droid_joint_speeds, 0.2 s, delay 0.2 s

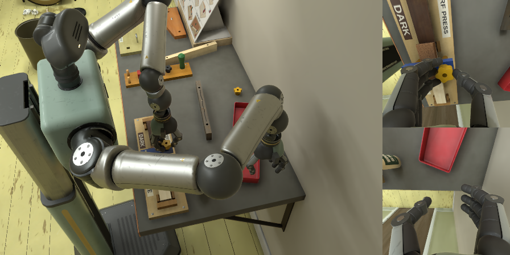R joints 115 41 -112 93 -84 18 140, 561 -270 161, -1 1 -100, 100 -1 -1, 60, tips 0 -39 145, 23 38 147, 0 38 147, -23 38 147. L joints 122 1 -108 131 -56 13 21, 296 -23 104, 1 0 -100, 95 -30 1, 29, tips 0 21 145, 23 -16 145, 0 -25 147, -23 -16 145. Torso joints 727. Base. Camera 176 -827 1132, 17 63 -76, 95 -31 -5

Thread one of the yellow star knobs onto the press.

[0.00, 0.00, 0.00, 0.00, 0.00, 0.00, 0.00, 0.52, 0.000, 0.000, 0.000, 0.000, 0.000, 0.000, 0.000, 0.000, 0.000, 0.000, 0.000, 0.000, 0.12, -0.06, -0.07, 0.04, 0.15, -0.01, -2.04, 0.89, 0.000, 0.014, 0.005, 0.000, -0.006, 0.006, 0.000, -0.015, 0.005, 0.000, -0.006, 0.001, 0.001, 0.000, 0.000, 0.00]
